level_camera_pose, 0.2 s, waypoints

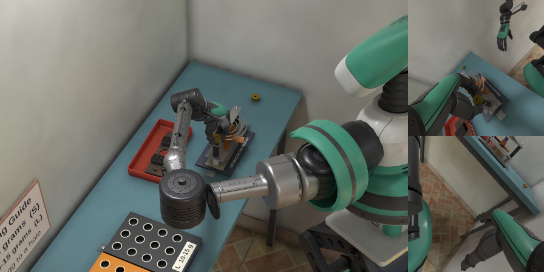R 466 1430 1321, 0 100 1, -99 0 17, 96, tips 15 -12 123, 21 106 124, 4 106 125, -12 107 122, -28 104 102. L 34 1207 1229, -1 100 0, -62 0 -78, 18, tips 16 -30 124, 24 -63 125, 6 -64 125, -10 -42 57, -22 -42 51. Base. Camera 2123, 0 70 71, 100 0 0
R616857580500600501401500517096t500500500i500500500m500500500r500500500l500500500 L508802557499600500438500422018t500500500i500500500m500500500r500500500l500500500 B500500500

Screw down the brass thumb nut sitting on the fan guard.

R617858580500600501402500518096 L509802557500600501400500496004t500487496i498506498m500507497r500498499
